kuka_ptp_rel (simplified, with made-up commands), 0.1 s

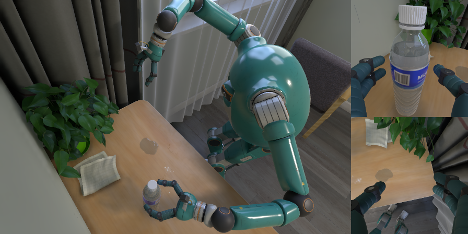R joints 136 39 -80 86 96 -75 134, 549 89 303, 34 25 -91, 58 -81 0, 80, tips 0 -49 145, 12 48 147, -12 47 147. L joints -13 48 43 110 -65 37 -146, 432 517 144, 93 -29 -23, -30 -95 0, 80, tips 0 49 146, 12 -48 146, -12 -48 146. Torso joints 395. Camera 421 781 892, -3 -64 -77, -99 -8 11

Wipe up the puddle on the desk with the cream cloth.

R: GRIP(79.7)
L: GRIP(80.9)
